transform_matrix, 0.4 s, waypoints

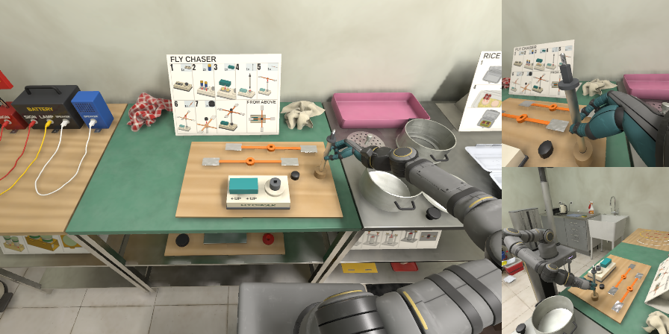R 548 -84 112, 7 77 -64, 100 -8 0, 2, tips 19 29 106, 19 51 104, 5 37 62. Base. Head 1 50. Camera 16 159 698, 64 1 -77, 1 -100 0
matrix: 0.051 0.997 0.066 0.548 0.637 -0.083 0.767 -0.084 0.769 0.003 -0.639 0.112; gripper: 0.002; thumb: 0.019 0.029 0.106; index: 0.019 0.051 0.104; middle: 0.005 0.037 0.062
base: 0.000 0.000 0.000
head: 0.010 0.880

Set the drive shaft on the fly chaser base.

matrix: 0.050 0.997 0.067 0.548 0.637 -0.083 0.767 -0.084 0.770 0.004 -0.638 0.125; gripper: 0.000; thumb: 0.021 0.039 0.103; index: 0.018 0.044 0.102
head: 0.009 0.880
